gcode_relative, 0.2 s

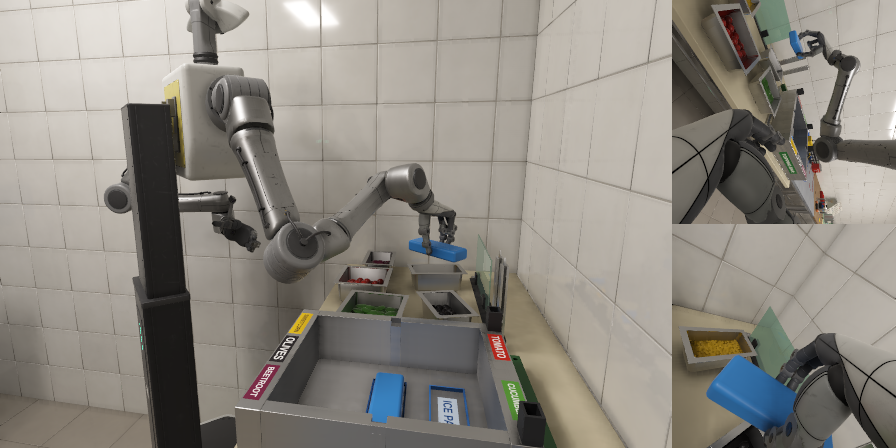R 534 -403 197, 16 2 -99, 98 10 16, 50, tips 13 14 134, 26 80 135, 7 80 135, -11 47 60. L 100 -16 214, -55 -80 24, -68 59 43, 104, tips 9 10 133, 25 -112 135, 6 -113 135, -11 -113 131. Base. Camera -255 -1215 490, 49 84 -21, 86 -51 -1

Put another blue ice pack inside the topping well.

T1 G91 G1 X-31.1 Y-37.6 Z2.7 A0.3 B-0.2 C-5.2 S35.1
